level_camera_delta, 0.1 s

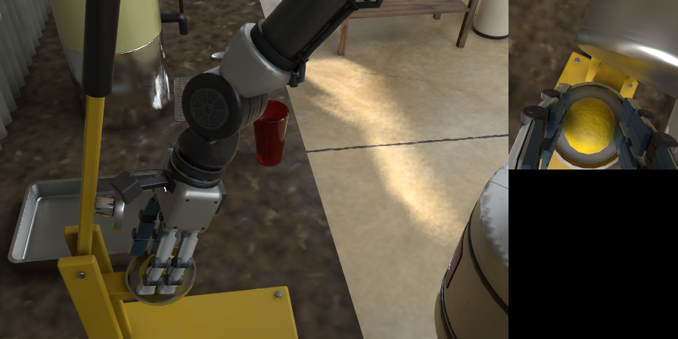R -131 548 410, -40 91 -14, -34 0 94, 53. Camera 787, 0 68 73, 100 0 0

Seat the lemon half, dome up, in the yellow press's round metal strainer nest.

R500504501500500500494
